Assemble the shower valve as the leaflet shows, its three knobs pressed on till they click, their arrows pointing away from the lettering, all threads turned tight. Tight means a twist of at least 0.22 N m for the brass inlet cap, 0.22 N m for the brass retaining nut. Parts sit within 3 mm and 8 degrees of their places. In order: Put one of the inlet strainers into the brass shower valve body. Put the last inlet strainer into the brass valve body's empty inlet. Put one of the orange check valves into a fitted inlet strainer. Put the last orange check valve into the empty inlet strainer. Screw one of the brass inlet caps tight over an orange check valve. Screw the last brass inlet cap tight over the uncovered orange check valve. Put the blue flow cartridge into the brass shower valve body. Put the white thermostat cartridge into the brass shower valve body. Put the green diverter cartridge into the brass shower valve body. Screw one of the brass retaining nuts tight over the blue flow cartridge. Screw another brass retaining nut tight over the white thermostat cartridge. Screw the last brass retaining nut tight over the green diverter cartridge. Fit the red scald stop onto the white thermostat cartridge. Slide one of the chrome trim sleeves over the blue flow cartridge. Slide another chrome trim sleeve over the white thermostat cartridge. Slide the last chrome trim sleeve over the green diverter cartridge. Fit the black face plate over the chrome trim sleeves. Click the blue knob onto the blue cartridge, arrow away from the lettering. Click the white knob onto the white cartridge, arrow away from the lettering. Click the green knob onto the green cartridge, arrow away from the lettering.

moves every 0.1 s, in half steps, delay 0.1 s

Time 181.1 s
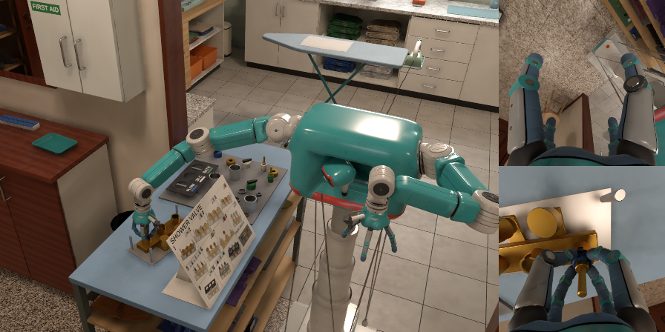C533 R409815607500600498400500500025t500481624i520500624m500519623r481500623e460736653 L595736517501600500408501538126t500573623i573500623m500427623r427500623e665697509

Rt500494499i505500499m500507500r495500500
Rt500496499m500508500r497500500
R499498502500502500500t500498500m500505501
Ri501500500m500501500r499500500
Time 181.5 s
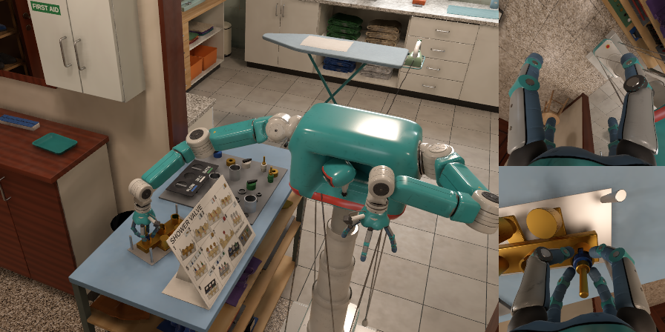C533 R409815607501600498400501500036t500475623i524500623m500525623r476500623e460736653 L595736517501600500408501538126t500573623i573500623m500427623r427500623e665697509

R501496503500498500500t500498500i502500500m500501500r497500500
R501494503500484500500
R499490502499468502500
R499486502499446502500
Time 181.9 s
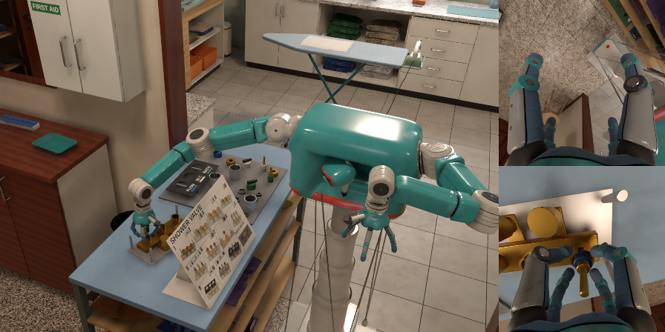C533 R409815607501600498400501496039t500474623i526500623m500526623r474500623e460736653 L595736517501600500408501538126t500573623i573500623m500427623r427500623e665697509

R501482503502428501500
R502480501502420501500
R500478500499416502500
R499478502499414502500
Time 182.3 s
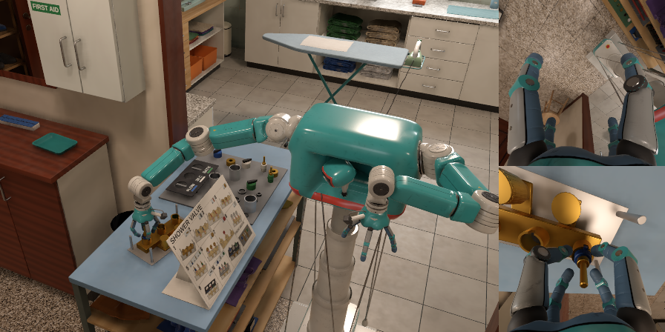C533 R409811607500600498418499443040t500473623i526500623m500527623r474500623e459733655 L595736517501600500408501538126t500573623i573500623m500427623r427500623e665697509

R499478502502414501500
R500478500502414501500
R500478500501414503500
R502480501499414502500
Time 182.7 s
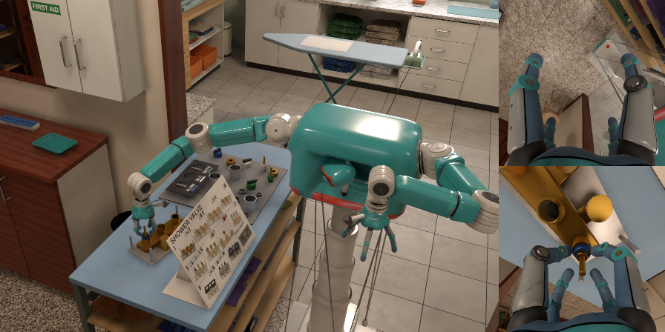C533 R408807607500600499469499405040t500473623i526500623m500527623r474500623e458731656 L595736517501600500408501538126t500573623i573500623m500427623r427500623e665697509

R502480501500414500500e497484503
R499478502502414501500e496480501
R499478502502414501500
R502478501500414500500
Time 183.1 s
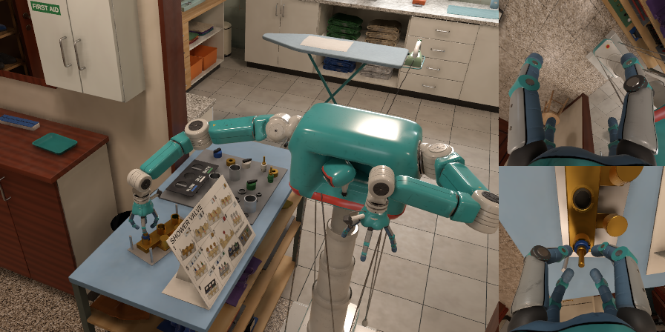C533 R408803607500600500532500405040t500473623i526500623m500527623r474500623e458727656 L595736517501600500408501538126t500573623i573500623m500427623r427500623e665697509

R502478501500414500500
R499480502502418501500
R499480502502422501500
R500484500500440500500
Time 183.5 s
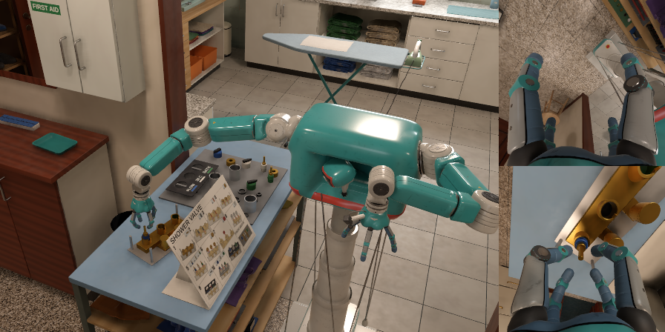C533 R409799607500600500582500442040t500473623i526500623m500527623r474500623e457725657 L595736517501600500408501538126t500573623i573500623m500427623r427500623e665697509

R502488501500460500500
R501494503500478500500
hold
hold
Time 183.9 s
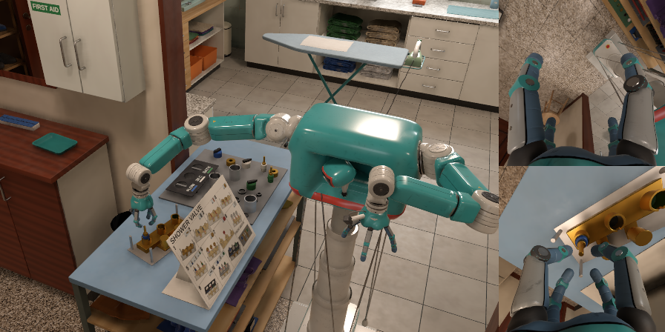C533 R409798607500600500594500466040t500473623i526500623m500527623r474500623e457724658 L595736517501600500408501538126t500573623i573500623m500427623r427500623e665697509

hold
R501498498 B498500499
B493500499
B487500499
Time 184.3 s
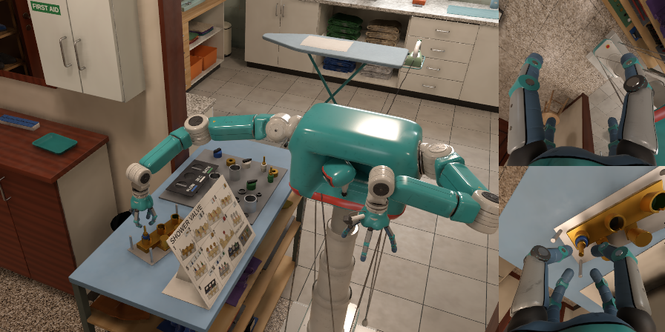C533 R409798607500600500594500466040t500473623i526500623m500527623r474500623e458724658 L595736518501600500408501538126t500573623i573500623m500427623r427500623e665697510

B480500499
B472500499
B465500498
B458500498
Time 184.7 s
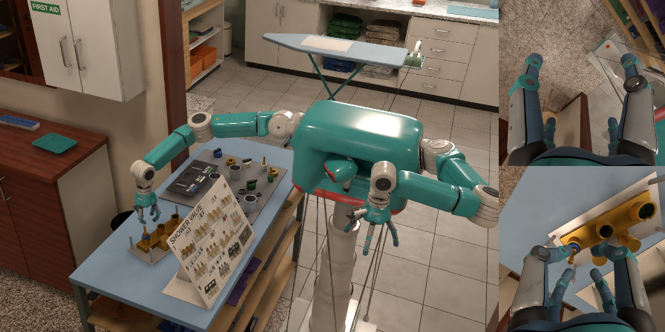C533 R413798616500600500594500466040t500473623i526500623m500527623r474500623e462724669 L599736527501600500408501538126t500573623i573500623m500427623r427500623e670697521

B452501498
B447501498
B442501499
B438501499
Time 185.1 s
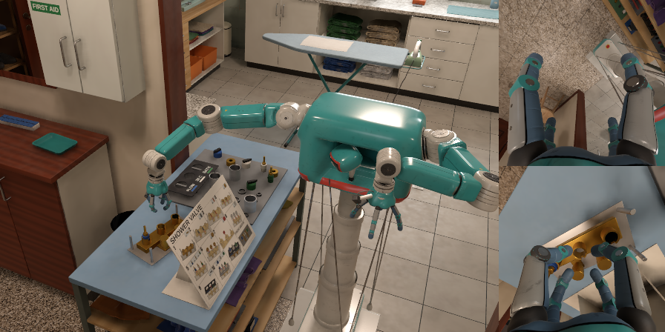C533 R421798637500600500594500466040t500473623i526500623m500527623r474500623e471724690 L608736547501600500408501538126t500573623i573500623m500427623r427500623e679697542

B434501499
B431500500
B430500501
B429500501
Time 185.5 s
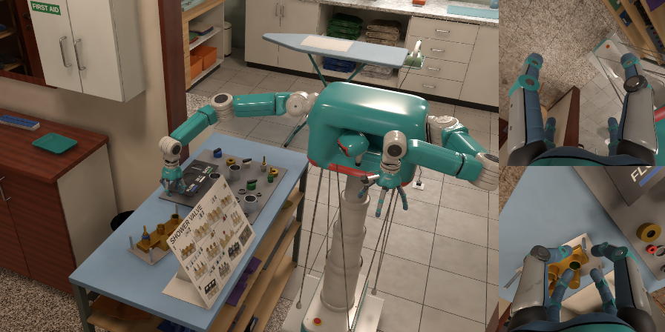C533 R432798664500600500594500465040t500473623i526500623m500527623r474500623e483724718 L619736574501600500408501538126t500573623i573500623m500427623r427500623e690697569

B428500501
B428500501
B429500501
B431500501
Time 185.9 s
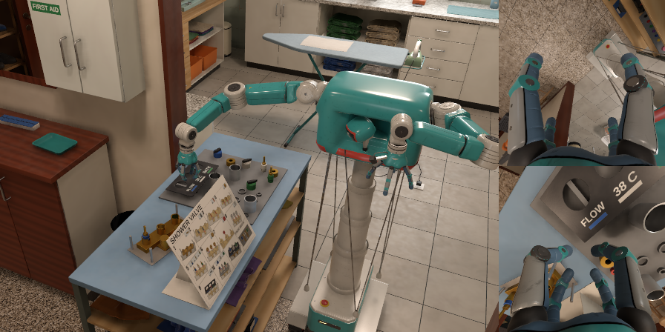C533 R444798693500600500594500465040t500473623i526500623m500527623r474500623e495724746 L631736603501600500408501538126t500573623i573500623m500427623r427500623e702697597

B434500501
B437500501
B441500501
B446500501
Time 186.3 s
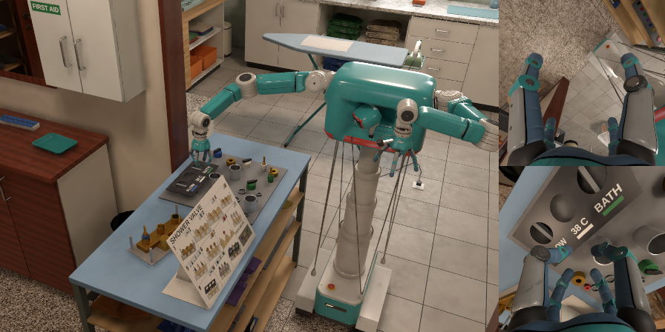C533 R455798719500600500594500465040t500473623i526500623m500527623r474500623e505724771 L642736629501600500408501538126t500573623i573500623m500427623r427500623e713697623

B452500501
B458500501
B464500501
B470500501
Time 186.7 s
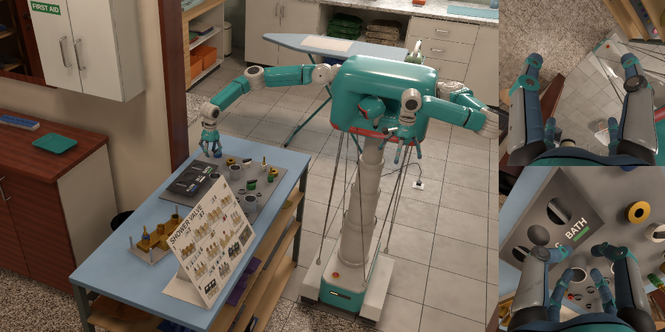C533 R463798737500600500594500465040t500473623i526500623m500527623r474500623e513724789 L650736647500600500408501538126t500573623i573500623m500427623r427500623e720697640

B478500501
B486500501
B493500501
hold
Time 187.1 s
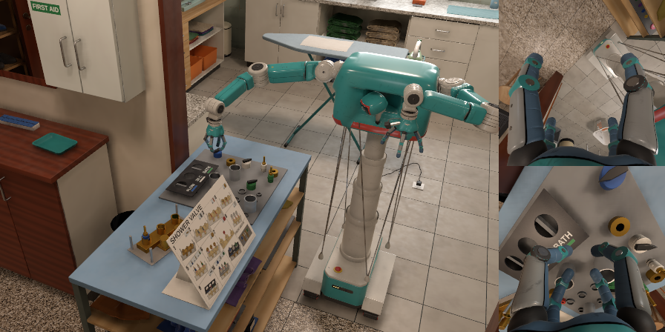C533 R467798745500600500594500466040t500473623i526500623m500527623r474500623e515724795 L653736655500600500408501538126t500573623i573500623m500427623r427500623e723697646

hold
hold
hold
hold
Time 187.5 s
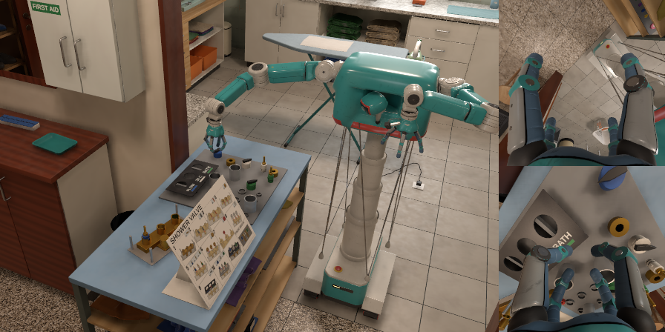C533 R467798745500600500594500466040t500473623i526500623m500527623r474500623e515724795 L653736655501600500408501538126t500573623i573500623m500427623r427500623e723697646

hold
R520500502
R545500503
R574502504
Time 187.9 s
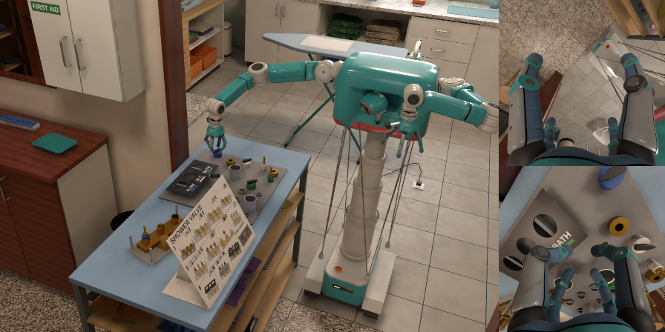C533 R469798744500600500594500466040t500473623i526500623m500527623r474500623e516723798 L653736655501600500408501538126t500573623i573500623m500427623r427500623e723697646

R597504503
R611508505
R618508505
R620508504
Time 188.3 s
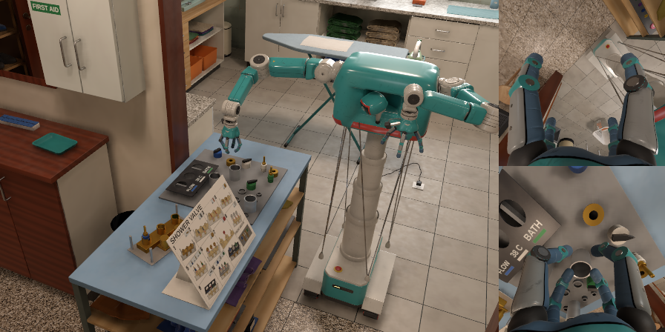C533 R488799745500600500594500465040t500473623i526500623m500527623r473500623e517717805 L653736655501600500408501538126t500573623i573500623m500427623r427500623e723697646

R618508503
R614508504
R605506505
R580504504500500500500
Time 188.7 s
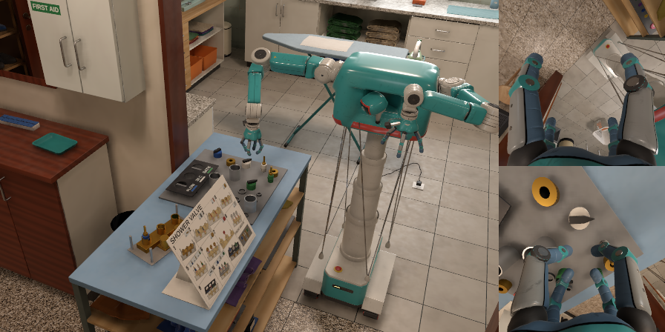C533 R513802746500600500594500466040t500473623i526500623m500527623r473500623e518711809 L653736655501600500408501538126t500573623i573500623m500427623r427500623e723697646

R554504502
R527502502
hold
hold
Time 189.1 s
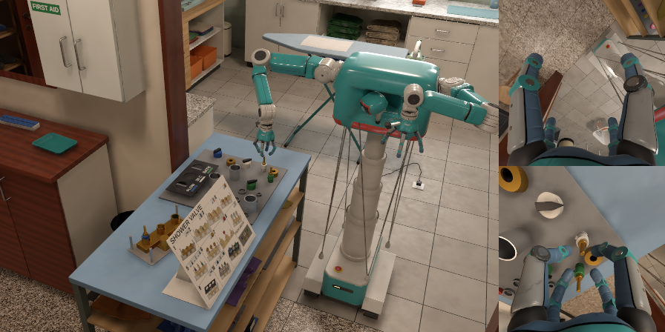C533 R526803747500600500594500466040t500473623i526500623m500527623r473500623e518713809 L653736655501600500408501538126t500573623i573500623m500427623r427500623e723697646

hold
R499498502500470500500
R499500502500440500500
R501502503500424500500
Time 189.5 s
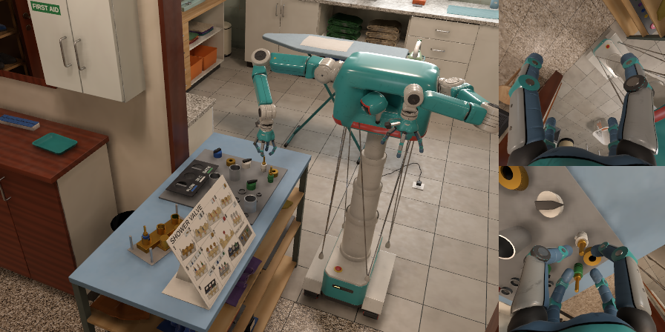C533 R526803747500600500598500480040t500473623i526500623m500527623r473500623e518712809 L653736655501600500408501538126t500573623i573500623m500427623r427500623e723697646

R499504502500414500500
R499504502500410500500
R499506504502412501500
R499518502502426501500
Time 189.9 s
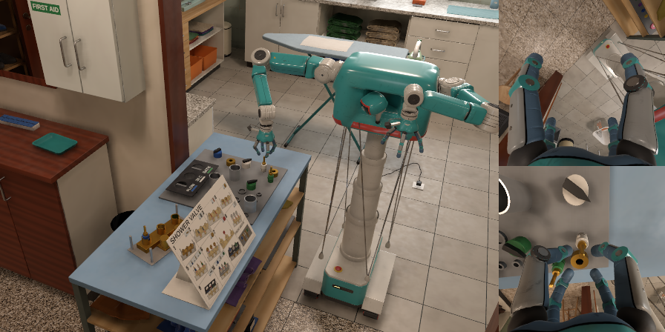C533 R526804747500600500594500535040t500473623i526500623m500527623r473500623e518712808 L653736655501600500408501538126t500573623i573500623m500427623r427500623e723697646

R501534503500444500500
R501552503500468500500
R499560502
R499552502
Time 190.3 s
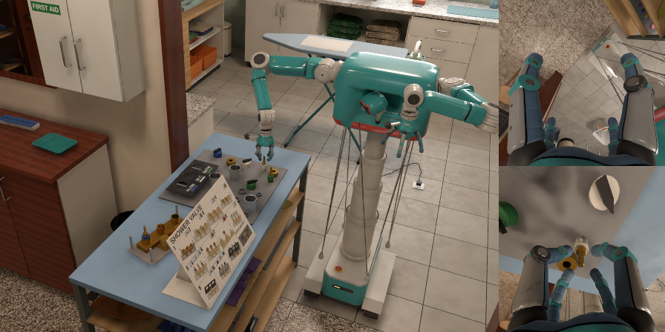C533 R526813747500600500571500571040t500473623i526500623m500527623r473500623e518721807 L653736655501600500408501538126t500573623i573500623m500427623r427500623e723697646

R501536503t500504500i496500500m500496500r503500500
R502518501r504500500
Rt500505500i496500500m500496500r504500500
R499498502t500505500i495500500m500496500r504500500
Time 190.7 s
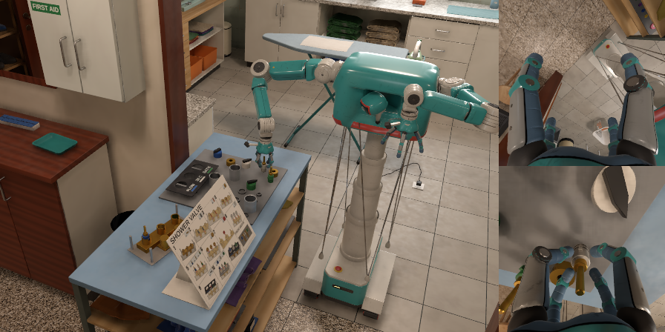C533 R526820747500600500571500570035t500476623i524500623m500524623r475500623e519726807 L653736655501600500408501538126t500573623i573500623m500427623r427500623e723697646

Rt500505500m500496500r504500500
Rt500505500i495500500m500496500r504500500
Rt500505500i495500500m500495500r504500500
Rt500499500i495500500m500500501r505500500
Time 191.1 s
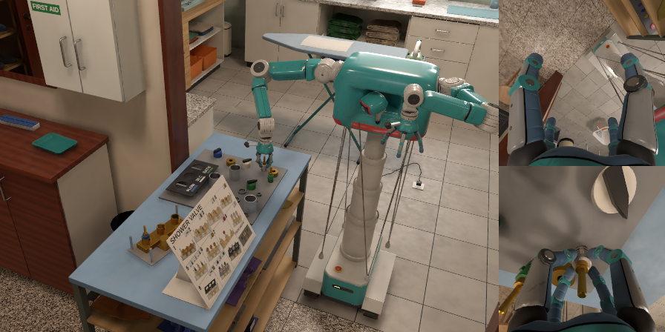C533 R526820747500600500571500570025t500482623i519500623m500520623r480500623e519726807 L653736655501600500408501538126t500573623i573500623m500427623r427500623e723697646

Rt500504498i495500498m500495498r505500498
Rt500511494i486500492m500484492r515500492
Rt500517491i477500486m500476486r523500486
Rt500517490i476500485m500475485r525500485
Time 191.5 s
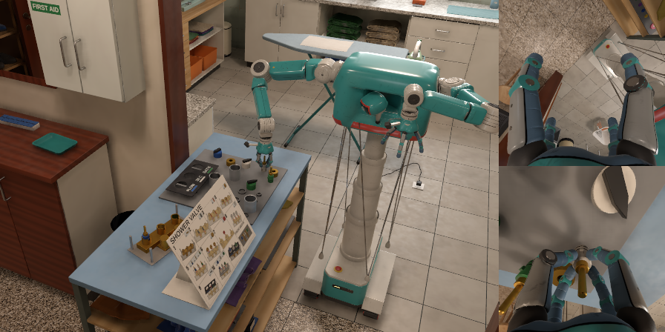C533 R526820747500600500571500570023t500483623i517500623m500519623r481500623e519726807 L653736655501600500408501538126t500573623i573500623m500427623r427500623e723697646

Rt500516491
hold
hold
R502474501
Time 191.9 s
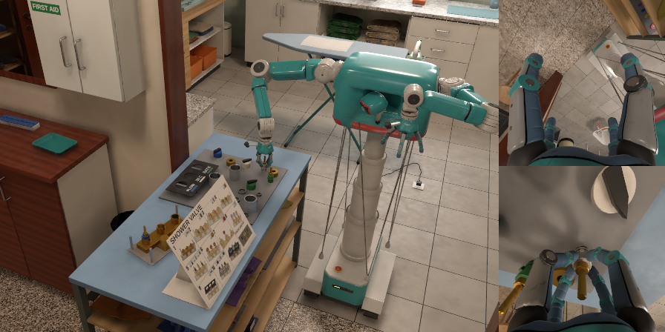C533 R526820747500600500571500570021t500484622i516500622m500519623r482500623e519726807 L653736655501600500408501538126t500573623i573500623m500427623r427500623e723697646

R500448500
R498422499500504500500
R494412500500514500500
R477434499498542499500
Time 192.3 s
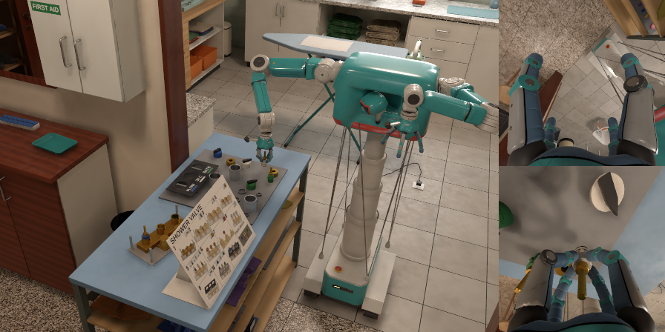C533 R525808747500600500573500568021t500484622i516500622m500519623r482500623e518712807 L653736655501600500408501538126t500573623i573500623m500427623r427500623e723697646

R463468497498572499500
R456488495500586500500
R456494495500588500500
R456496495498588499500
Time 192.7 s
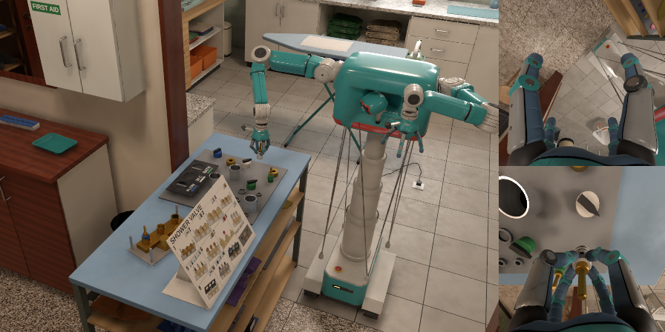C533 R518802747500600500595500530021t500484622i516500622m500519623r482500623e518709807 L653736655501600500408501538126t500573623i573500623m500427623r427500623e723697646

R454496494498588499500
R455496497500588500500
R455496497500586500500
R456496495500586500500
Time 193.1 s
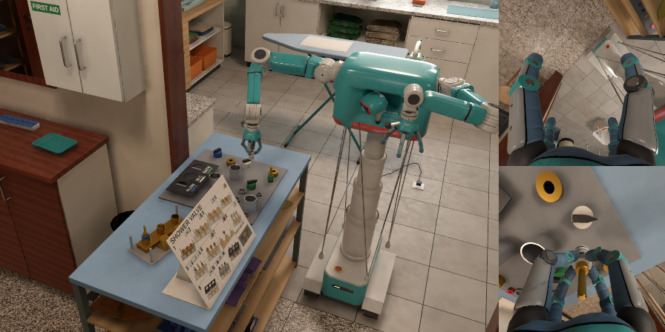C533 R507802745500600500591500458021t500484622i516500622m500519623r482500623e517712807 L653736655501600500408501538126t500573623i573500623m500427623r427500623e723697646

R456494495500588500500
R456496495499588502500
R455496497499588502500
R455496497498588499500
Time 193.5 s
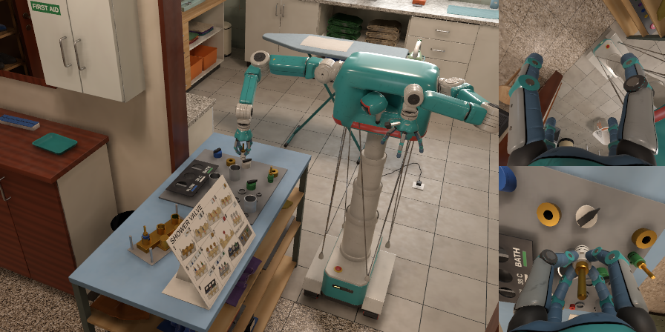C533 R499801744500600500553500415021t500484622i516500622m500519623r482500623e517715806 L653736655501600500408501538126t500573623i573500623m500427623r427500623e723697646

R456494495498588499500
R456496495499588502500t500515492i478501487m499475485r525501485
R458496495499588502500
R457496497500588500500
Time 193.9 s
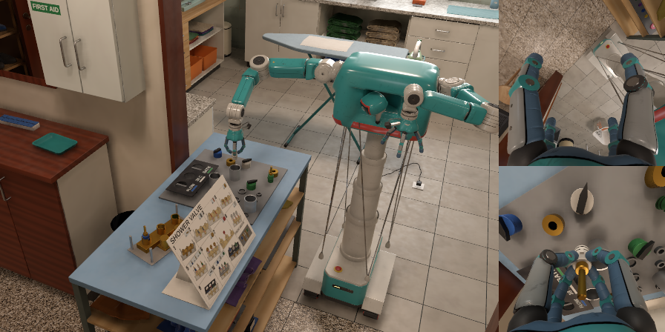C533 R487801742500600500482500402021t500484622i516500622m500519622r482500622e517720802 L653736655501600500408501538126t500573623i573500623m500427623r427500623e723697646

R455494497498586499500
R455496497498588499500
R455496497499588502500
R459496496500584500500
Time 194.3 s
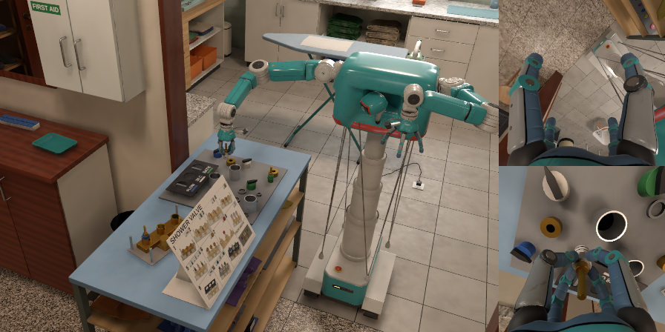C533 R479801741500600499431500428021t500484622i516500622m500519622r482500622e516724799 L653736655501600500408501538126t500573623i573500623m500427623r427500623e723697646

R461496496500576500500i478501487m499475485r525501485
R470496497500560500500i478501487m499475485r525501485
R480496498499544502500i478501487m499475485r525501485
R491496501499522502500i478501487m499475485r525501485
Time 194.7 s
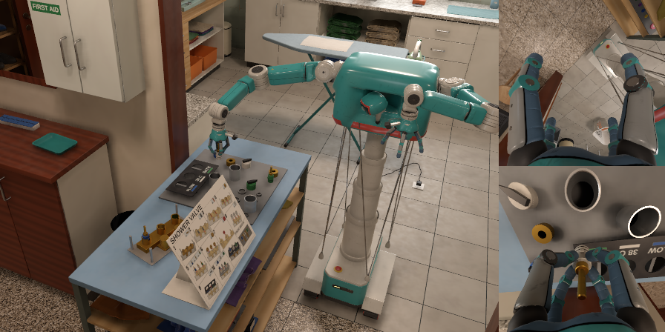C533 R470801740500600500402500479021t500484622i516500622m500519622r482500622e516728793 L653736655501600500408501538126t500573623i573500623m500427623r427500623e723697646

R497496501i478501487m499475485r525501485
R499498502500500500500i478501487m498475485r525501485
Ri478501487m498475485r525501485
Ri478501487m498475485r525501485
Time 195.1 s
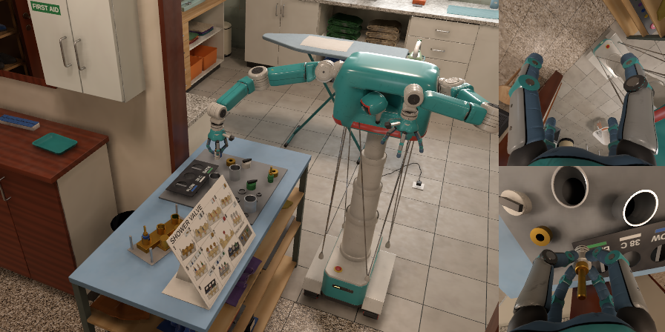C533 R469801740500600500401500485021t500484622i516500622m500519622r482500622e516728792 L653736655501600500408501538126t500573623i573500623m500427623r427500623e723697646

R502496501i478501487m498475485r525501485
Ri478501487m498475485r525501485 B504500500
Ri478501487m498475485r525501485 B511500500
Ri478501487m498475485r525501485 B520500500
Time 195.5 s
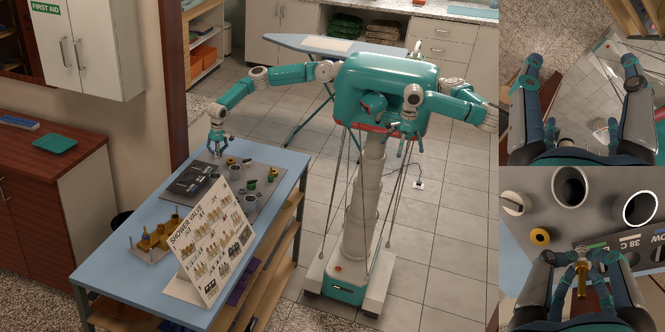C533 R469800740500600500401500485021t500484622i516500622m500519622r482500622e515728792 L653736655500600500408501538126t500573623i573500623m500427623r427500623e723697646

Ri478501487m498475485r525501485 B528500500
Ri478501487m498475485r525501485 B535500499
Ri478501487m498475485r525501485 B543500499
Ri478501487m498475485r525501484 B550500499
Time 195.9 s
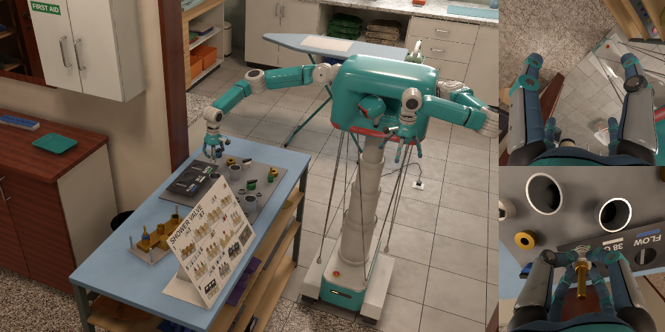C533 R464800727500600500401500485021t500484622i516500622m500519622r482500622e509728777 L648736642500600500408501538126t500573623i573500623m500427623r427500623e716697630

Ri478501487m498475485r525501484 B556500499
Ri478501487m498475485r525501485 B561500499
Ri478502487m498475485r525501485 B565500499
Ri478502487m498475485r525501485 B568500499
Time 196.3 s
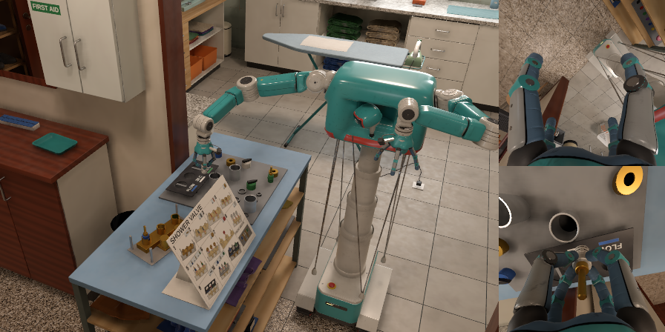C533 R455800707500600500401500485021t500484622i516500622m500519622r482500622e502728759 L639736622501600500408501538126t500573623i573500623m500427623r427500623e709697613

Ri478502487m498475485r525502485 B570500499
Ri478502487m498475485r525502485 B570500499
Ri478502487m498475485r525502485 B571500499
Ri478502487m498475485r525502485 B570500499
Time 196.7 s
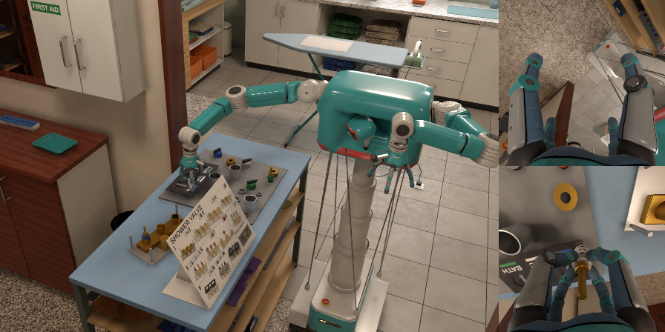C533 R442800675500600500401500485021t500484622i516500622m500519622r482500622e487728725 L626736590501600500408501538126t500573623i573500623m500427623r427500623e694697578

Ri478502487m498475485r525502485 B567500499
Ri478502487m498475485r525502485 B564500499
Ri478502487m498475485r525502485 B560500499
Ri478502487m498475485r525502485 B555499499
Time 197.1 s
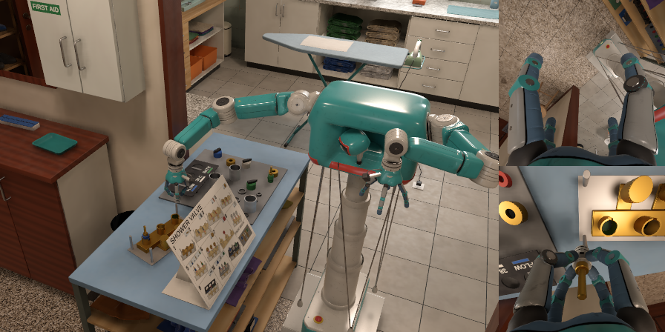C533 R431801649500600500401500485021t500484622i516500622m500519622r482500622e476728699 L615736564501600500408501538126t500573623i573500623m500427623r427500623e684697552

Ri478502487m498475485r525502485 B549499500
Ri478502487m498475485r525502485 B542499502
Ri478502487m498475485r525502485 B534499503
Ri478502487m498475484r525502484 B527499503
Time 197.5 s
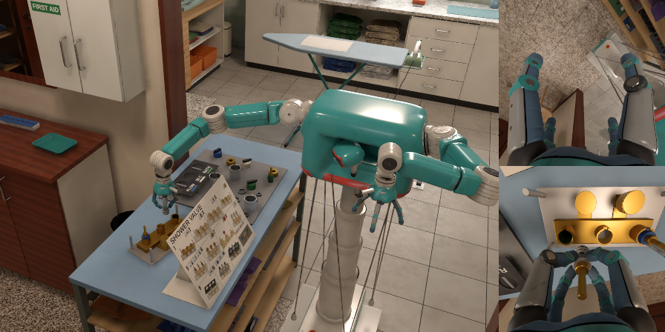C533 R424801633500600500401500486021t500484622i516500622m500519622r482500622e471728686 L607736547501600500408501539126t500573623i573500623m500427623r427500623e677697538

Ri478502487m498475484r525502484 B519499503
Ri478502487m497475485r525502485 B510500503
Ri478502487m497475485r525502484
Ri478502487m497475485r525502484
